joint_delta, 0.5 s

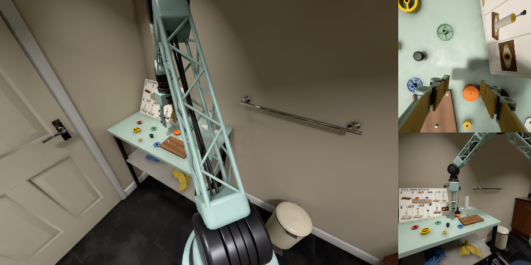R joints 39 44 94 0 41 -23, 682 -520 99, 1 0 -100, -27 -96 0, 73. Torso joints 160. Camera 25 137 740, 41 -66 -63, -85 -53 0

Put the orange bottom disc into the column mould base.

R509483518494500720500
